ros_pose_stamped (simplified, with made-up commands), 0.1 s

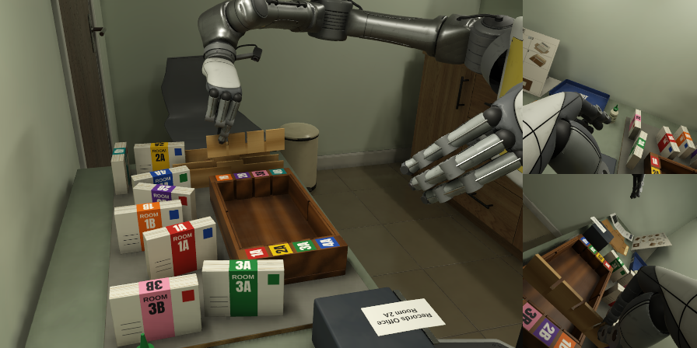R 675 -78 164, 19 13 -97, -24 97 8, 0, tips 17 44 133, 18 57 135, 7 48 68, -11 46 60. L 392 323 290, 45 -59 -67, -73 -68 10, 104, tips 9 10 133, 25 -112 135, 6 -113 135, -11 -113 131. Base. Camera 598 803 484, 0 -91 -42, -100 0 0
right_pose: {position: {x: 0.6748, y: -0.0782, z: 0.1640}, orientation: {x: -0.118, y: 0.986, z: 0.052, w: 0.103}}
right_gripper: {position: 0.0000}
right_thumb: {thumb_x: 0.0175, thumb_y: 0.0437, thumb_z: 0.1334}
right_index: {index_x: 0.0178, index_y: 0.0573, index_z: 0.1353}
right_middle: {middle_x: 0.0069, middle_y: 0.0484, middle_z: 0.0682}
right_ring: {ring_x: -0.0109, ring_y: 0.0463, ring_z: 0.0604}
left_pose: {position: {x: 0.3920, y: 0.3233, z: 0.2902}, orientation: {x: 0.847, y: -0.345, z: 0.351, w: 0.203}}
left_gripper: {position: 0.1037}
left_thumb: {thumb_x: 0.0088, thumb_y: 0.0099, thumb_z: 0.1331}
left_index: {index_x: 0.0249, index_y: -0.1124, index_z: 0.1349}
left_middle: {middle_x: 0.0065, middle_y: -0.1126, middle_z: 0.1353}
left_ring: {ring_x: -0.0114, ring_y: -0.1132, ring_z: 0.1313}
base: {forward: 0.0000, left: 0.0000, turn_left: 0.000}

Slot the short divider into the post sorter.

right_pose: {position: {x: 0.6560, y: -0.0270, z: 0.1641}, orientation: {x: -0.117, y: 0.986, z: 0.060, w: 0.100}}
right_thumb: {thumb_x: 0.0195, thumb_y: 0.0706, thumb_z: 0.1212}
right_index: {index_x: 0.0238, index_y: 0.0290, index_z: 0.1193}
right_middle: {middle_x: 0.0068, middle_y: 0.0484, middle_z: 0.0680}
right_ring: {ring_x: -0.0109, ring_y: 0.0470, ring_z: 0.0604}
left_pose: {position: {x: 0.3921, y: 0.3235, z: 0.2901}, orientation: {x: 0.847, y: -0.345, z: 0.351, w: 0.202}}
left_index: {index_x: 0.0249, index_y: -0.1125, index_z: 0.1348}
left_middle: {middle_x: 0.0065, middle_y: -0.1125, middle_z: 0.1353}
